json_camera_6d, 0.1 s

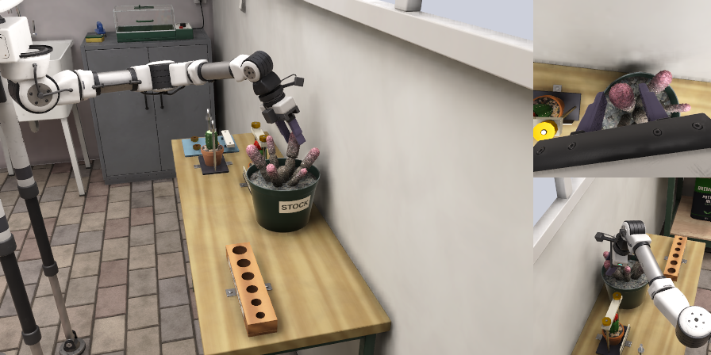R 77 -107 1320, 46 81 37, 49 12 -86, 50. Camera 1455, 0 -89 -45
{"arm": {"position": [0.077, -0.107, 1.320], "rotation": [0.744, -0.574, 0.342, 0.489, 0.119, -0.864], "gripper": 0.050}}

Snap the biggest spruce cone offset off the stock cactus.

{"arm": {"position": [0.079, -0.099, 1.322], "rotation": [0.744, -0.575, 0.342, 0.489, 0.118, -0.864], "gripper": 0.050}}
